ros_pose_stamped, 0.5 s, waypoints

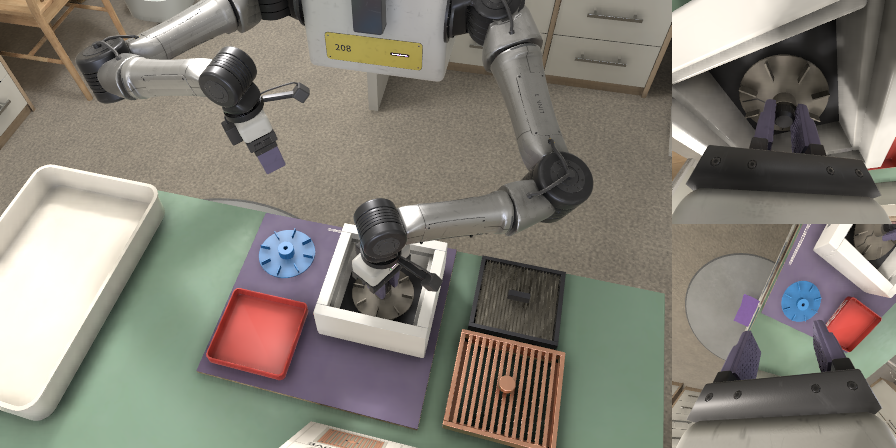R 423 -112 230, 2 22 -97, 76 64 16, 66. L 550 134 71, 0 0 -100, 87 -49 0, 22. Base. Camera 1107 296 1062, -54 -23 -81, -29 95 -8
right_pose: {position: {x: 0.4232, y: -0.1116, z: 0.2297}, orientation: {x: -0.414, y: -0.903, z: -0.105, w: 0.039}}
right_gripper: {position: 0.0660}
left_pose: {position: {x: 0.5503, y: 0.1335, z: 0.0712}, orientation: {x: -0.863, y: -0.505, z: 0.000, w: 0.001}}
left_gripper: {position: 0.0225}
base: {forward: 0.0000, left: 0.0000, turn_left: 0.000}

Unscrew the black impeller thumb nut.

right_pose: {position: {x: 0.4233, y: -0.1115, z: 0.2295}, orientation: {x: -0.414, y: -0.903, z: -0.105, w: 0.039}}
left_pose: {position: {x: 0.5510, y: 0.1342, z: 0.0701}, orientation: {x: -0.625, y: -0.781, z: 0.001, w: 0.002}}
left_gripper: {position: 0.0325}
base: {forward: 0.0001, left: 0.0001, turn_left: 0.000}
